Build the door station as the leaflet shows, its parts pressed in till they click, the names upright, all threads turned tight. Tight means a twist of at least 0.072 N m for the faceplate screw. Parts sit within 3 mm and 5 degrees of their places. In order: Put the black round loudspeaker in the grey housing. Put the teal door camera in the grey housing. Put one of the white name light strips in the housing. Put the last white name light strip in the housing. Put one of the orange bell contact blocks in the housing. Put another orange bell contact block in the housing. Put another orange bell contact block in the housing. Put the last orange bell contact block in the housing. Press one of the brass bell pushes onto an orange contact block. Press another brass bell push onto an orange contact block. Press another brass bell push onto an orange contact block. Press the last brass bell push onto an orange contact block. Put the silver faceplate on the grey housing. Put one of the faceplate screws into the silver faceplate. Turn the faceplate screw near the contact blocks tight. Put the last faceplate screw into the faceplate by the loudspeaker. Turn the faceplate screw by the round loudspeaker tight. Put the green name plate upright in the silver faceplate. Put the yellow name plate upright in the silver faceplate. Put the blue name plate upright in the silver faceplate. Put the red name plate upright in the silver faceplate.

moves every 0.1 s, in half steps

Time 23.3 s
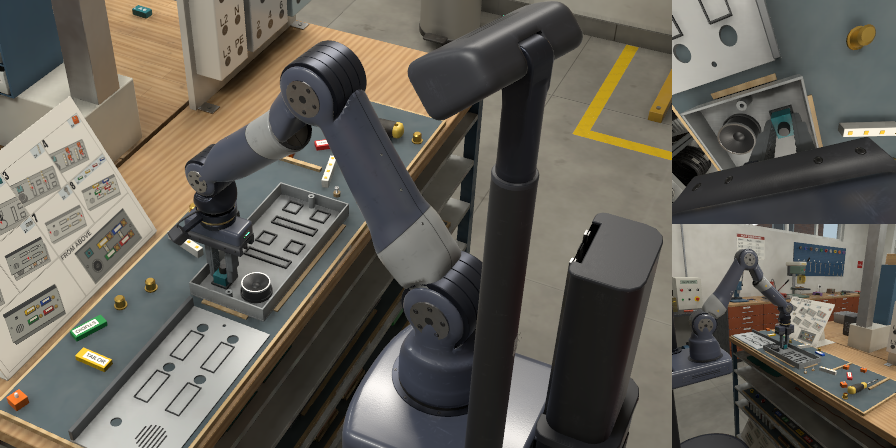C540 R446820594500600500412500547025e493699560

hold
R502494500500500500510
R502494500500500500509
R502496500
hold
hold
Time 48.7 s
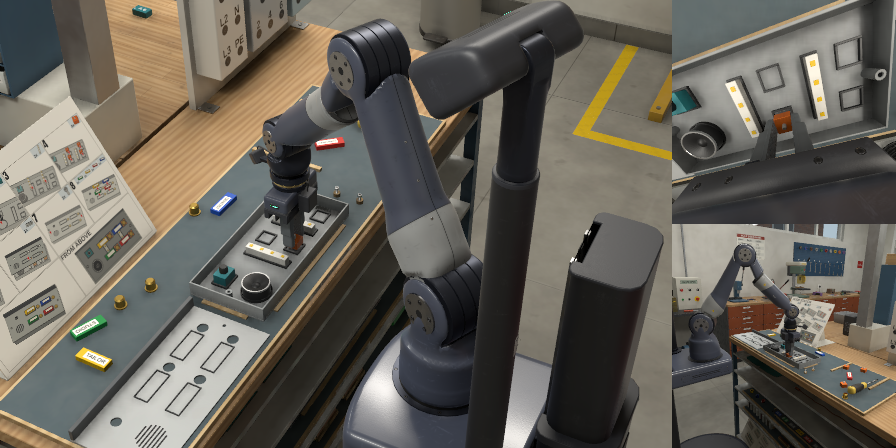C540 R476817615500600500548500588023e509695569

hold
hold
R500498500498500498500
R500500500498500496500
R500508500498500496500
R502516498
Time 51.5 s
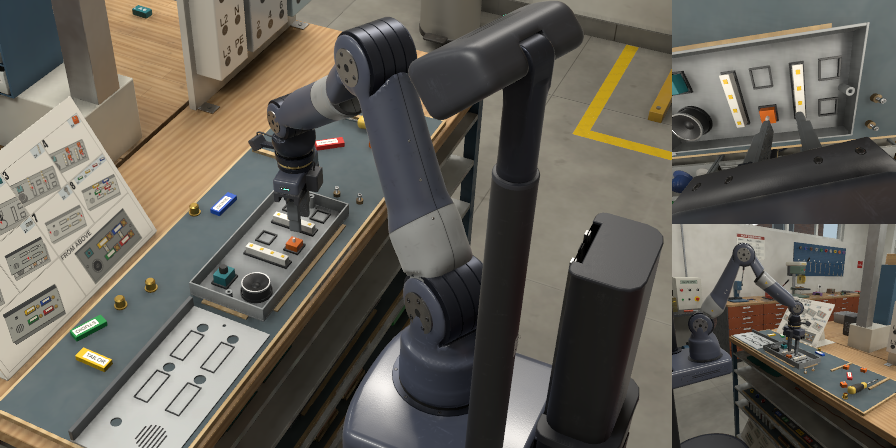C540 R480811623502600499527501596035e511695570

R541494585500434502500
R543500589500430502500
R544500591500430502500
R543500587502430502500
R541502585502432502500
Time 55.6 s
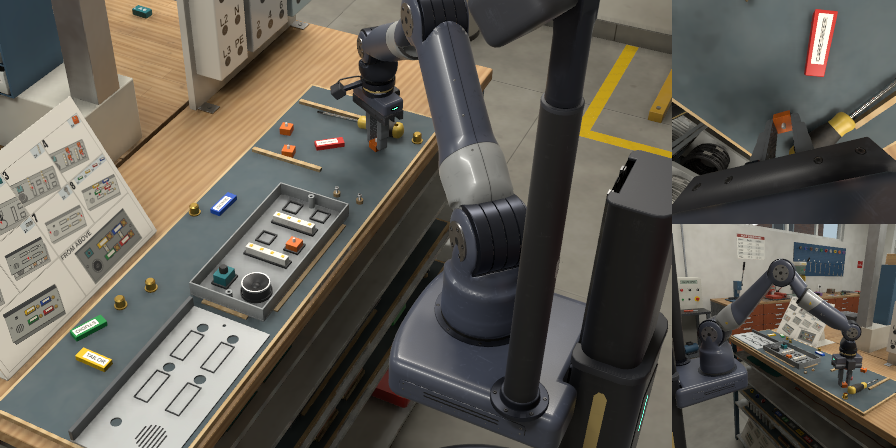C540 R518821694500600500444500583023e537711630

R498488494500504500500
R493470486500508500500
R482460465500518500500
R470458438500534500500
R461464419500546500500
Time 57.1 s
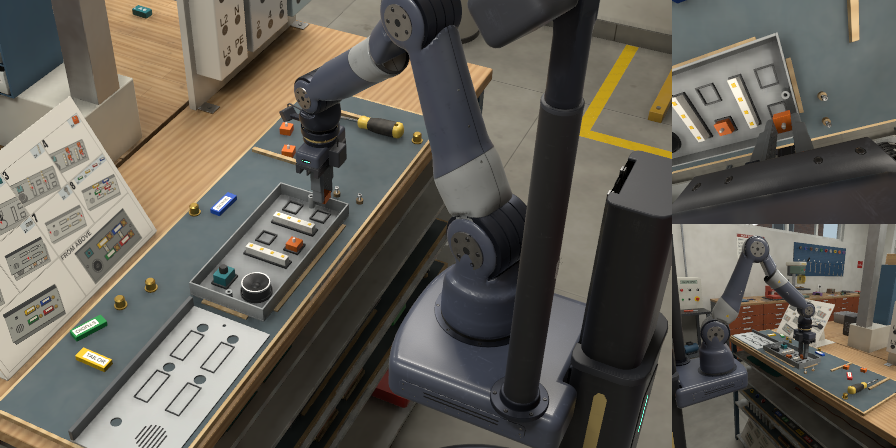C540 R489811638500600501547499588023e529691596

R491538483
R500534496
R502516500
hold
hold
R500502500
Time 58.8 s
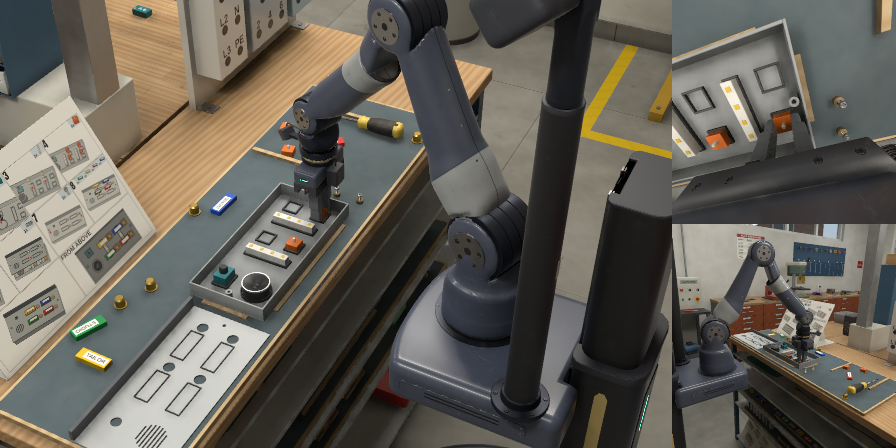C540 R488820637500600500547500588023e524694599

R502492500500502500500
hold
hold
R500492500500500500510
R500492500500500500509
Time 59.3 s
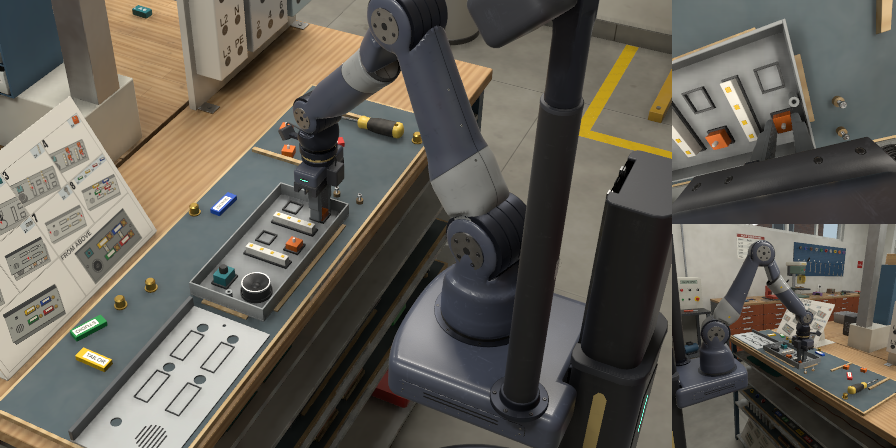C540 R488819637499600500547500588028e524694599

hold
R502498498
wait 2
R502490500
R502474500
R499466510
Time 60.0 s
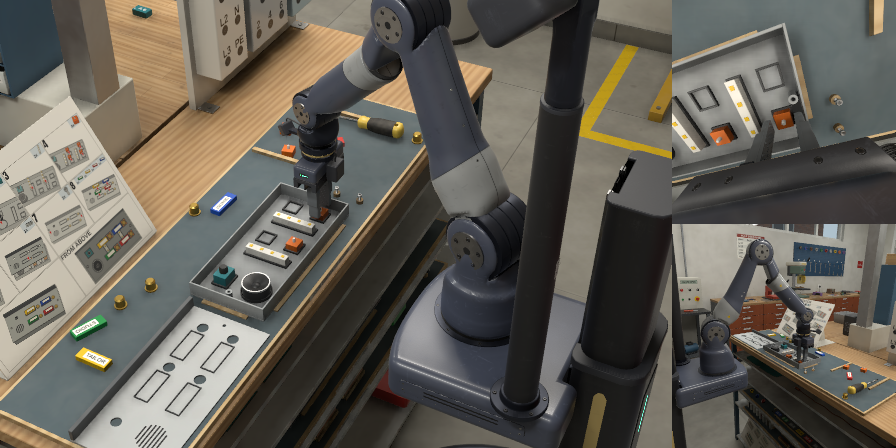C540 R488816637500600500547500588032e526692598

R494468528500498500500
R489476553500496500500
R481486579500494500500
R478494593500492500500
R478498599500492500500
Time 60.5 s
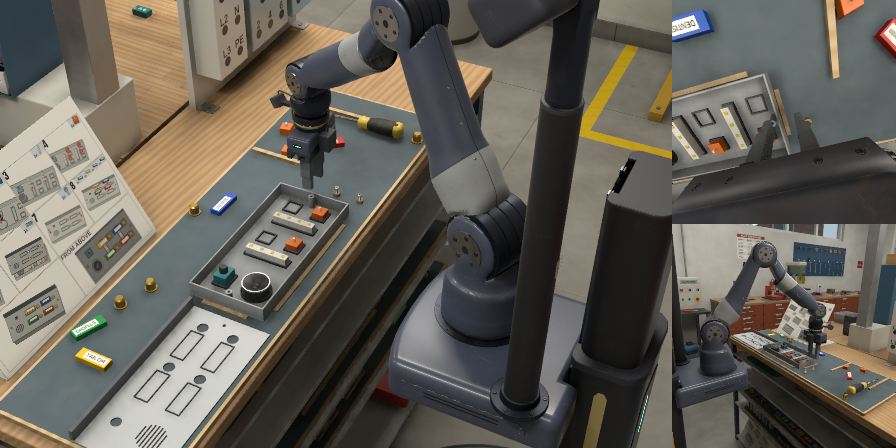C540 R484811654500600500544500590032e525696604

R478500599500492500500
R478500597500492500500
R476500597502492500500
R476502597502490500500
R478502597500490500500
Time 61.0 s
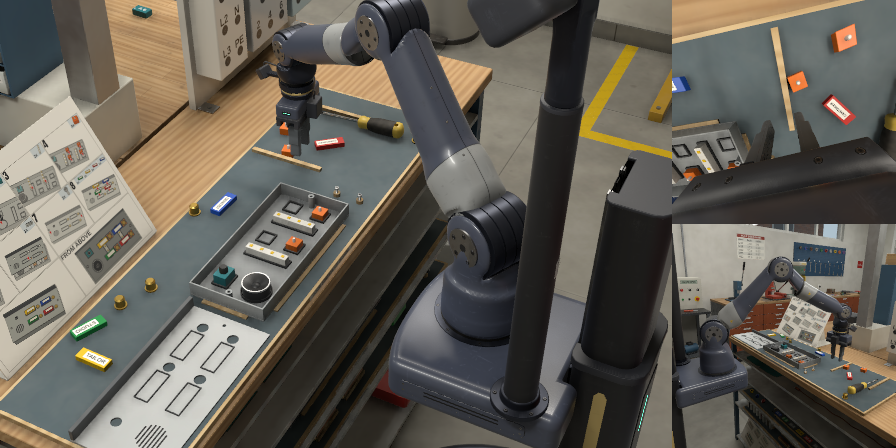C540 R478811681500600500536500593032e519710620

R478502597500492500500
R478502595502494500500
R478504593502492502500
R481508577502494502500
R487510555
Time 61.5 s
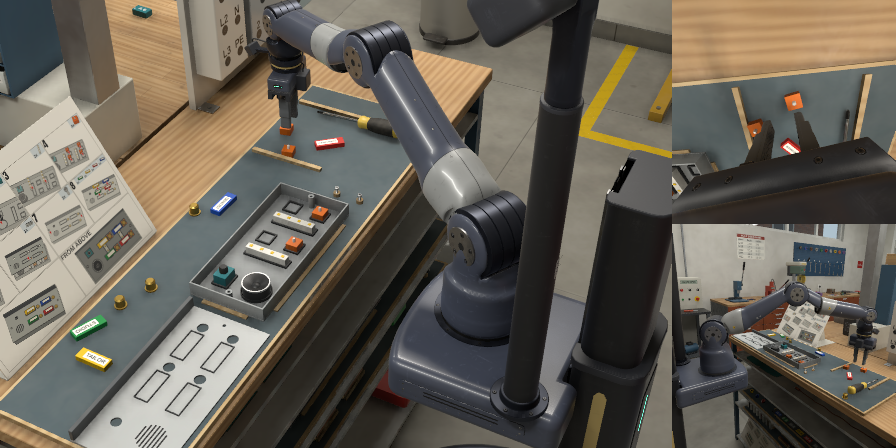C540 R472813706500600499529501596032e514734635

R492506534
hold
hold
R500498498
hold
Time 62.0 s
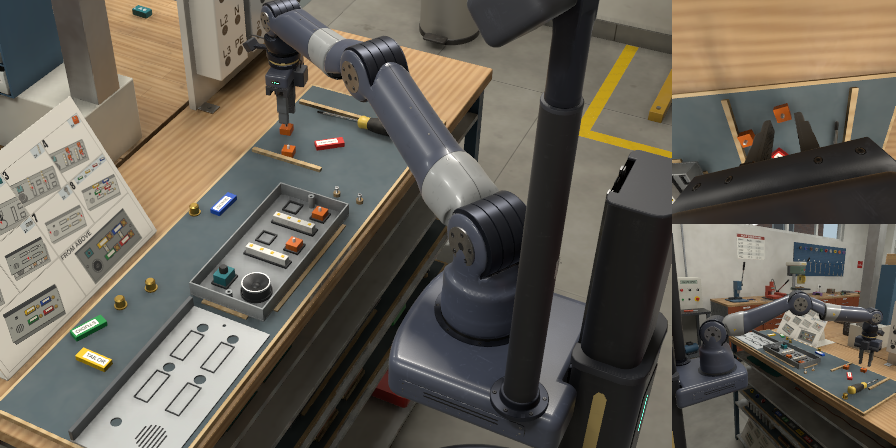C540 R471814710500600500529500596032e513741638

R498506498
R496518498
R498528498
R500530498
R502522498
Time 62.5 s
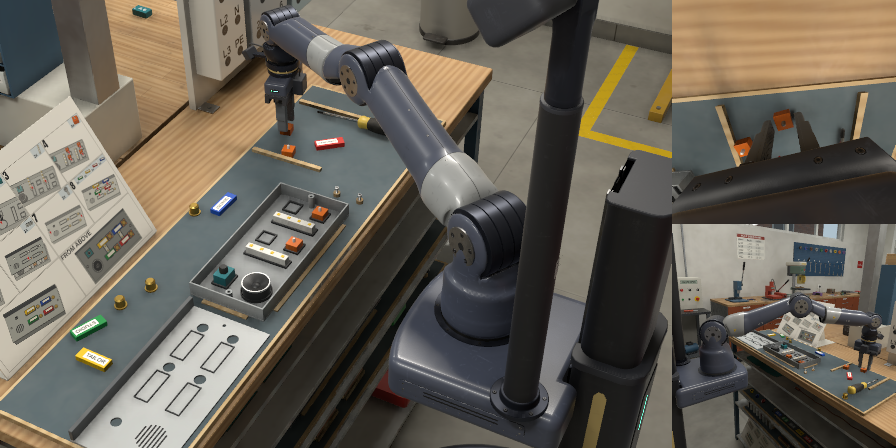C540 R470820710500600500529500596032e513743639

R500510498
hold
hold
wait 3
R502496498
hold
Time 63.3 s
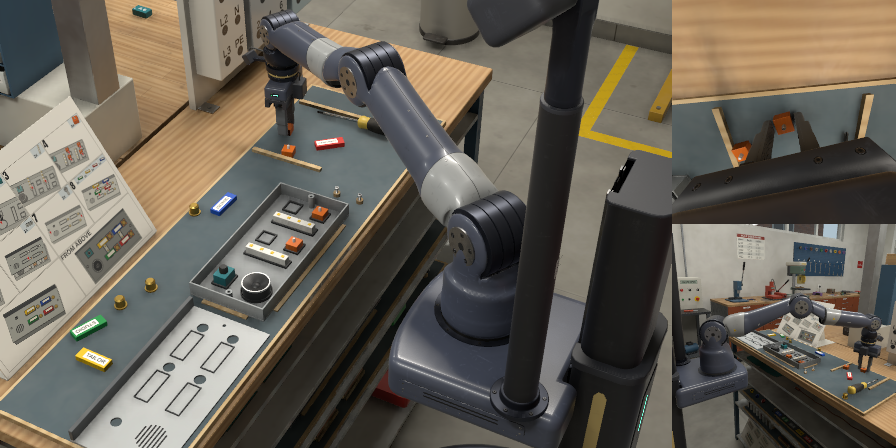C540 R470821710500600500529500596032e512744639

hold
hold
R502498498500500500468
hold
hold
hold
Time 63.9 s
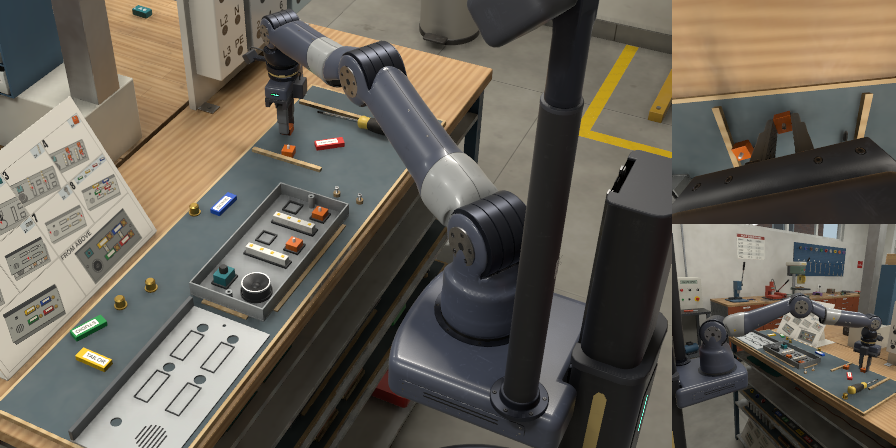C540 R470821710500600500529500596023e513744639

R500488494
R501470486
R504456464502504500500
R506452436500506500500
R507456412500508500500
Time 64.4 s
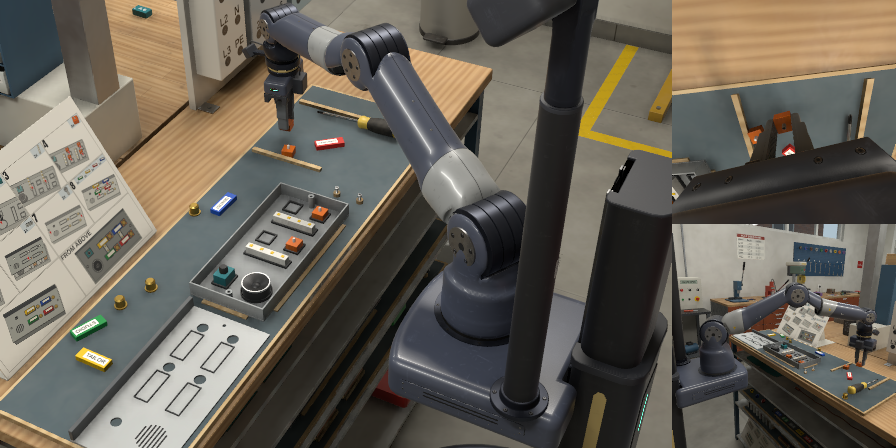C540 R471813702500600500532500595023e514730633

R510468402500508498500
R510478396500510498500
R509486394498510500500
R509490394498510500500
R511492394498510500500
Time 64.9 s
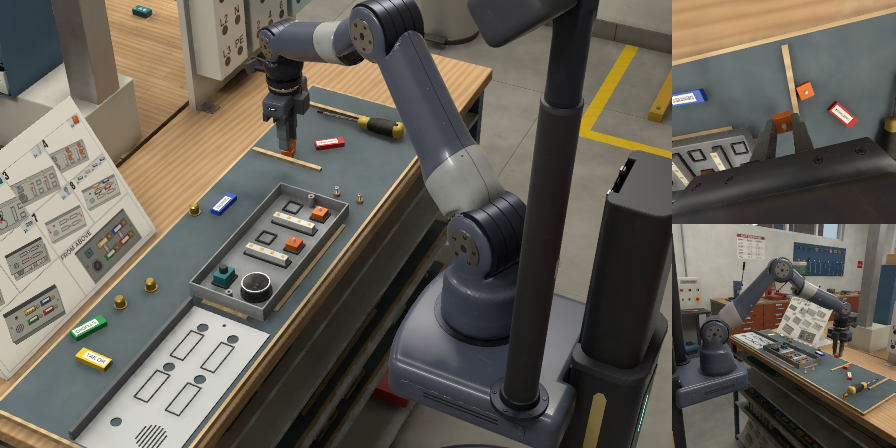C540 R473808674500600501540499592023e518707615

R511496394498508500500
R511500394498508500500
R508510400500508500500
R507524416500506500500
R506536442
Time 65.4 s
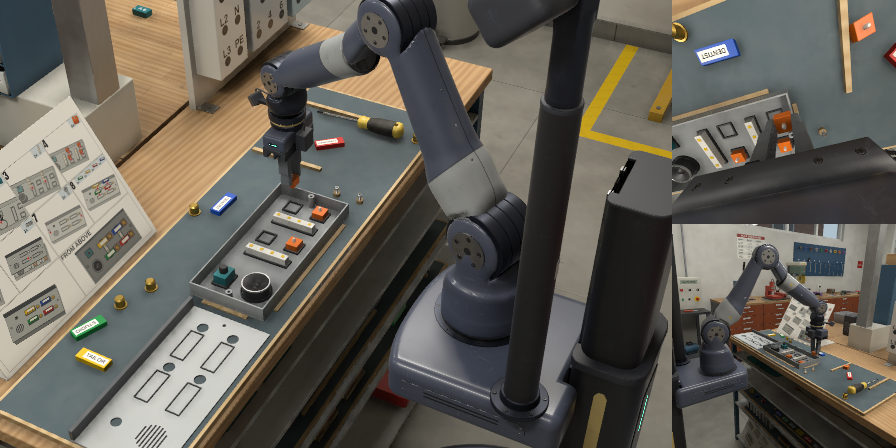C540 R475810648500600501547499588023e520697601

R504542472498502500500
R502532492
hold
R502502500
hold
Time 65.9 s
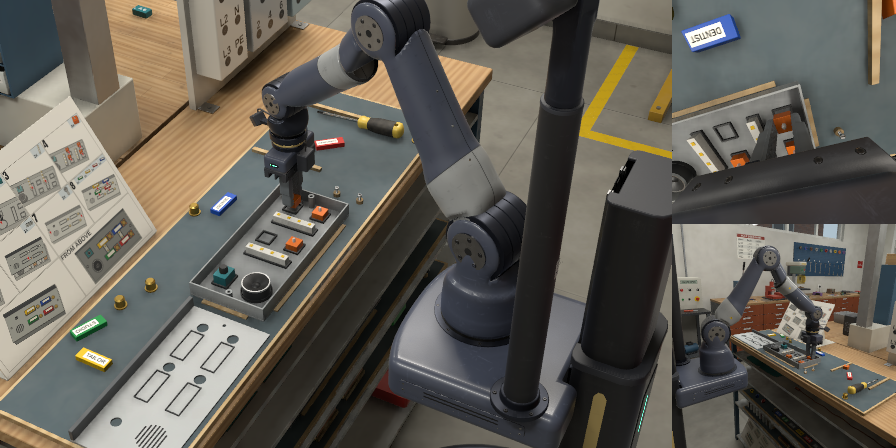C540 R475817644500600500548500588023e518698602

hold
R500498500
hold
R502502500
R502506500
R502512500
R502516498
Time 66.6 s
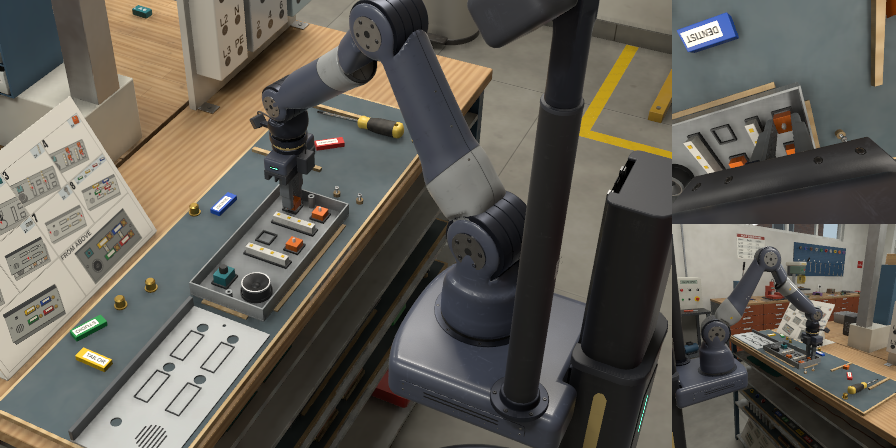C540 R475819644500600500548500588023e517699603

R502518498
R502518500
R502520500
R502522498
hold
R502518498
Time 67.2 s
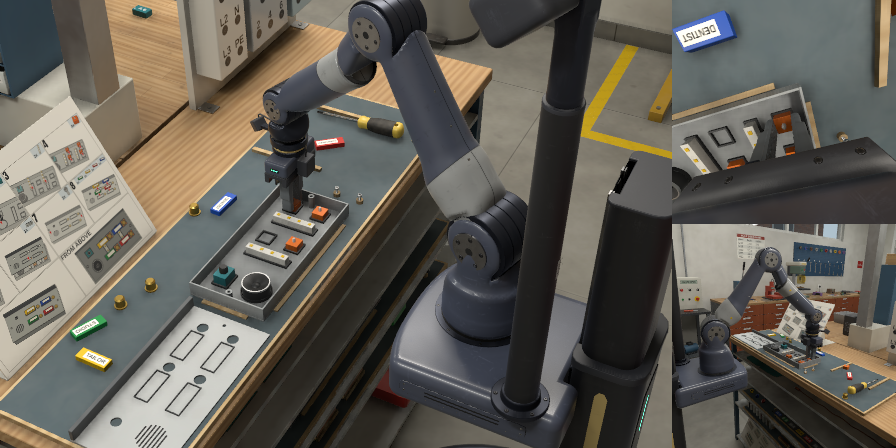C540 R475820644500600500548500588023e517700604

R502506498
R502496498
R502492498
hold
hold
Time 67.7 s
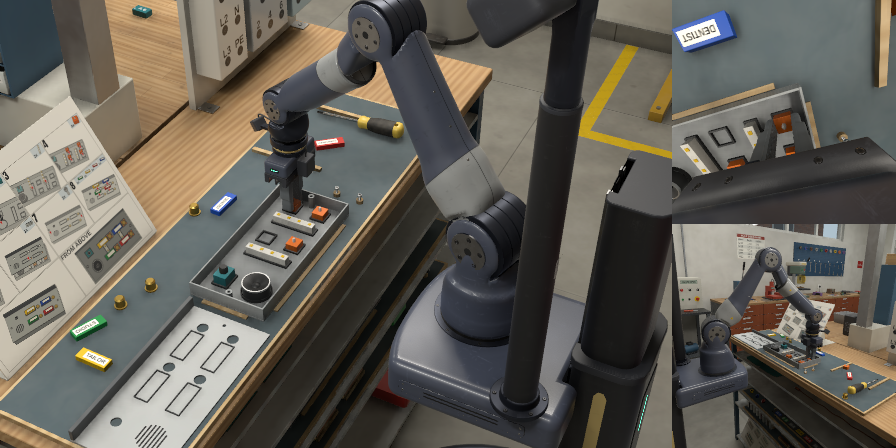C540 R475820644500600500548500588023e517700603

R502492498500500500510
R502492498500500500509
hold
hold
hold
R502498500
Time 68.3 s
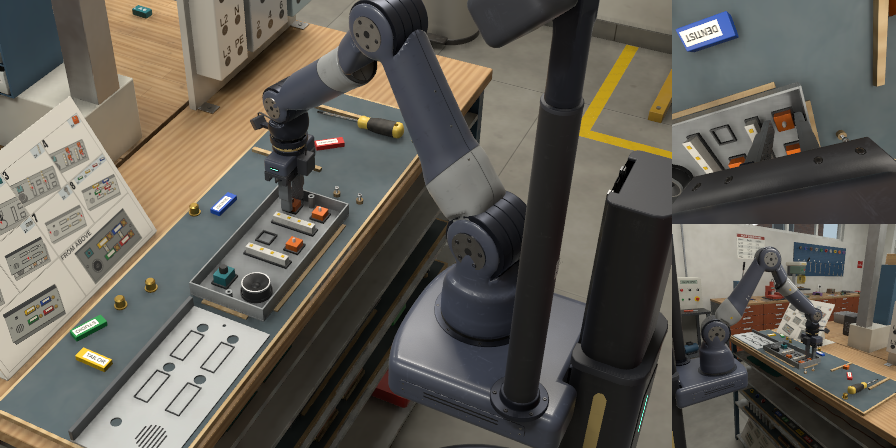C540 R475819644500600500548500588032e517699603

R502488500
R502474500
R501466514500498500500
R498468538500494500500
R496478564500490500500
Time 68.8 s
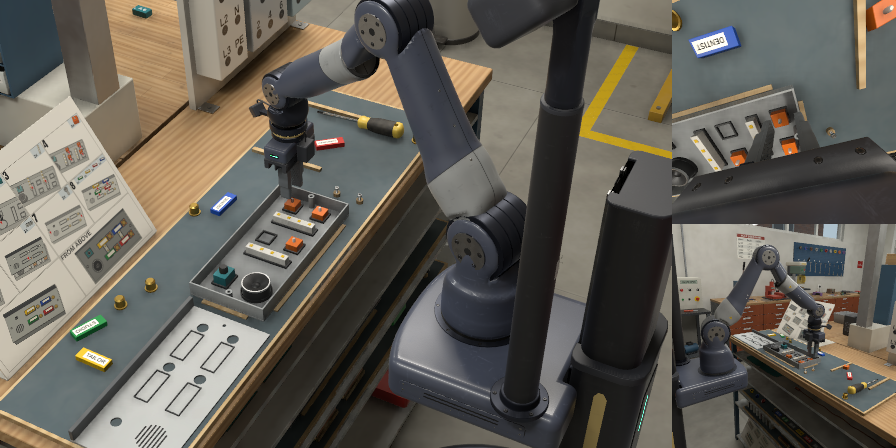C540 R475812648500600500546500589032e519698603

R495490588500486500500
R494496602500484500500
R494500604500482500500
R496502604502482500500
R496504602502484500500
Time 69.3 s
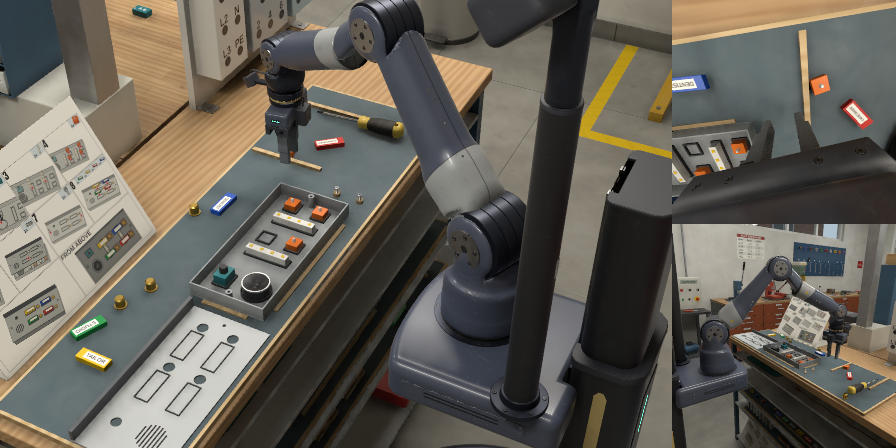C540 R473812675500600500532500595032e517709617

R495508586502488500500
R496512560502494500500
R500510534
R501504512
R500500500500498500500
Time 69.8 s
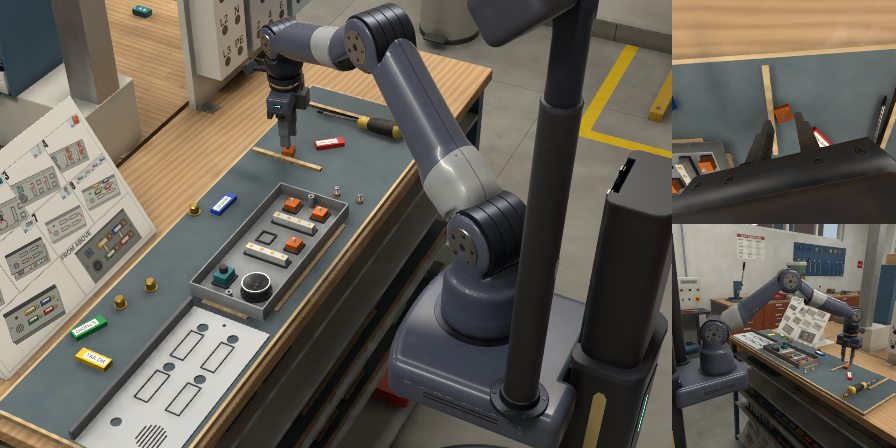C540 R472814690500600500526500597032e515719626

hold
hold
R500512498
R500524500
R500530500
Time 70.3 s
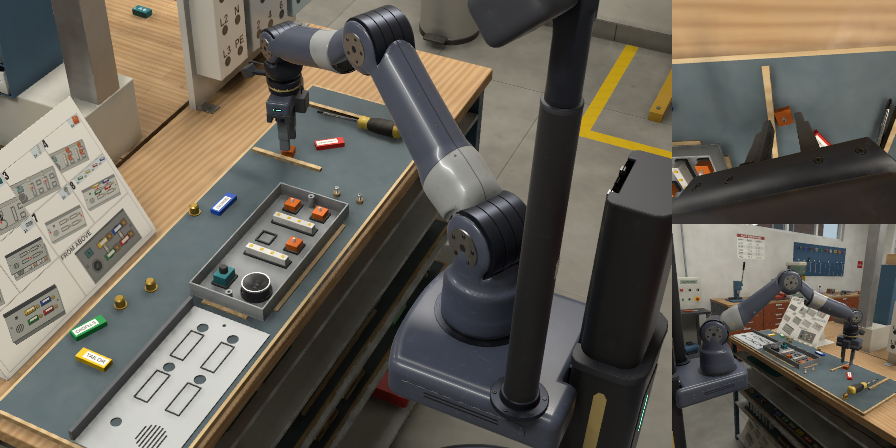C540 R472817690501600500525500597032e514721627

R502526498
R502514498
hold
hold
hold
R502498498500500502468
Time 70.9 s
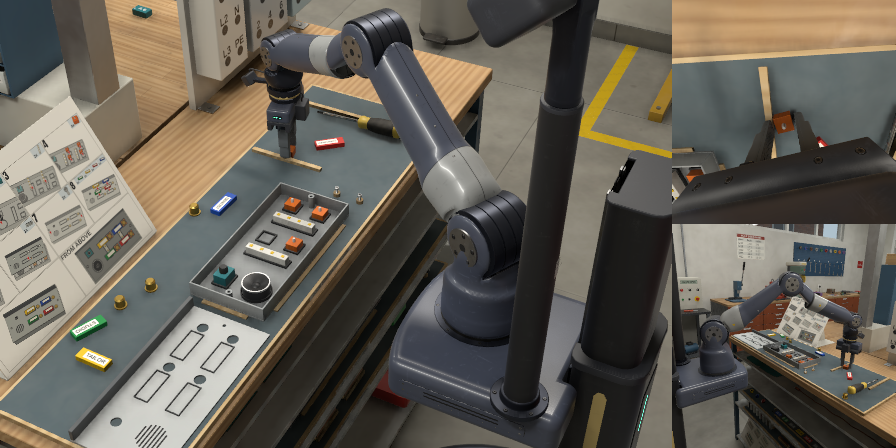C540 R472821690500600500525500597031e514722628

hold
hold
hold
R500488498
R500470496
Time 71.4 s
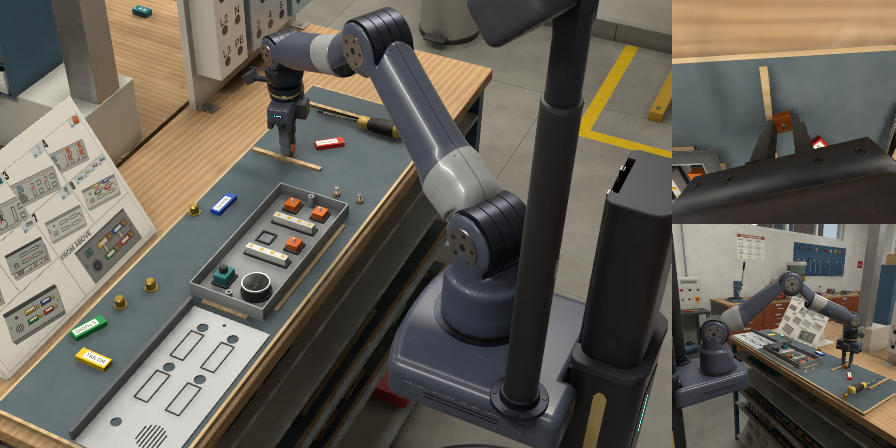C540 R472819689500600500525500597023e514722627

R499458478500502500500
R495456448500506500500
R491464421500508500500
R490476405500510498500
R488488397500510500500
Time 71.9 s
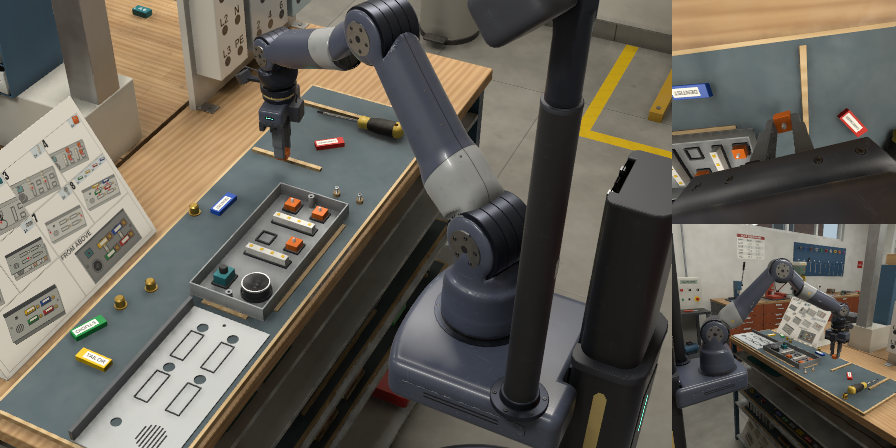C540 R469811671500600501532499595023e515709617

R489494393500512500500
R488496397500512500500
R489498395498510500500
R489498395498510500500
R489498395500512500500
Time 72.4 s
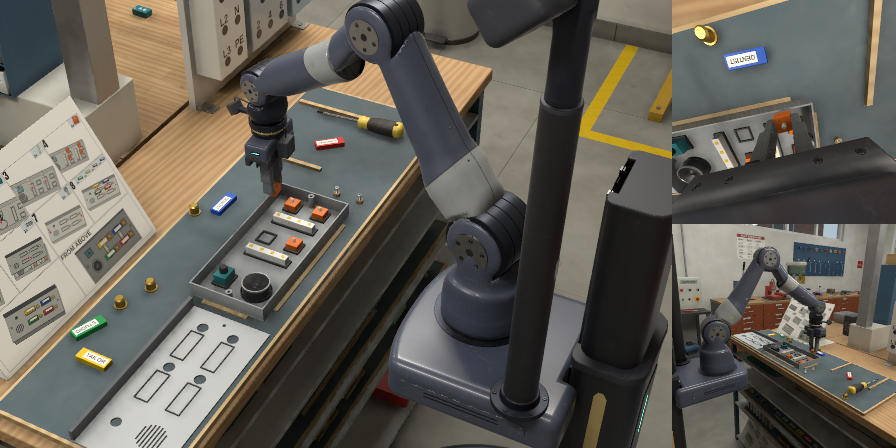C540 R466810642500600501542499591023e516699601

R488504399500512500500
R490514403498510500500
R493524421498506502500
R495532454
R499528478
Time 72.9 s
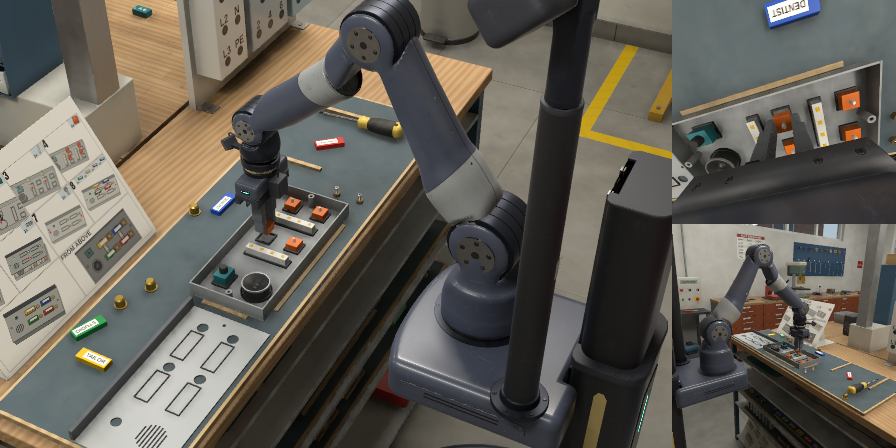C540 R463816622500600500547500588023e514696591

hold
R502502500500500500500
R502498500
hold
R502500500
R502502500
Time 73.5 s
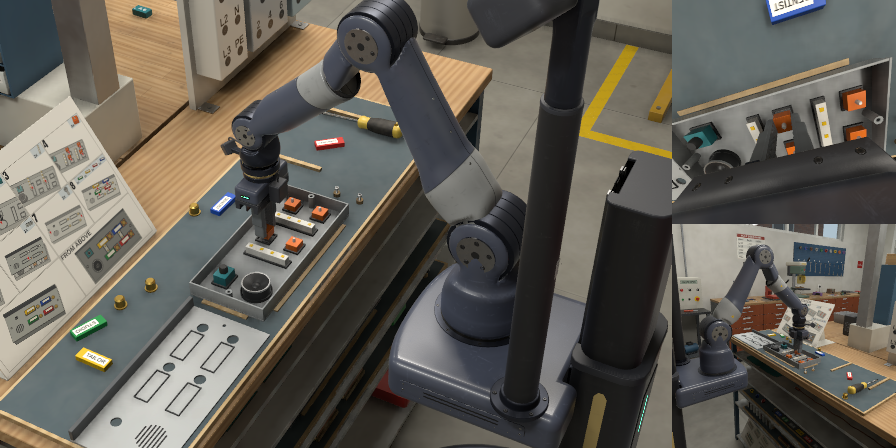C540 R463817622500600500547500588023e513696591

R502508500
R502514500
R502518500
R502518500
R502518500
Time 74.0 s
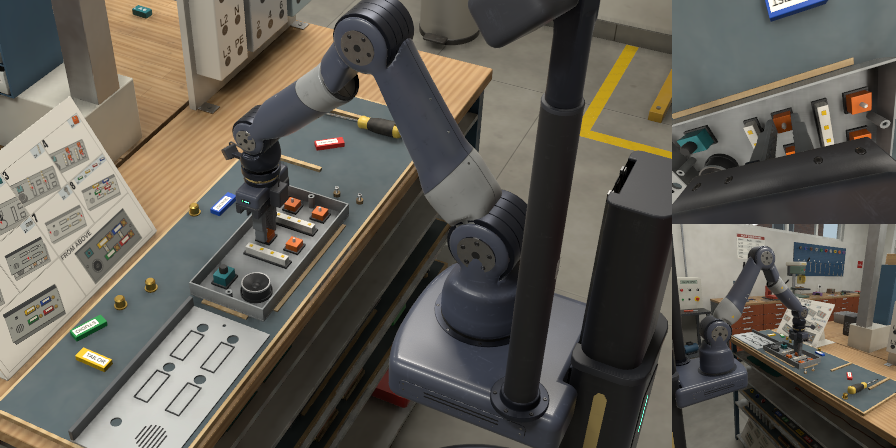C540 R463820622500600500547500588023e511698592

R502522500
hold
hold
R502514500
R502500500
R502494500
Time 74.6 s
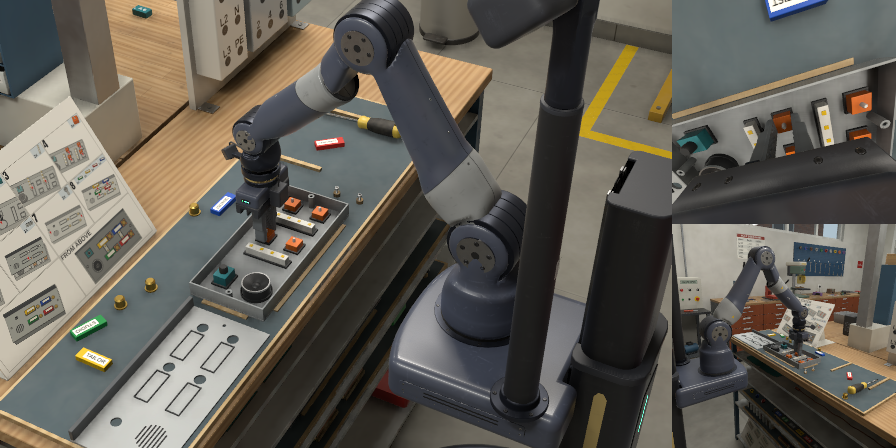C540 R463820622500600500547500588023e512698592

hold
hold
R502494500502500500510
hold
R502494498
hold
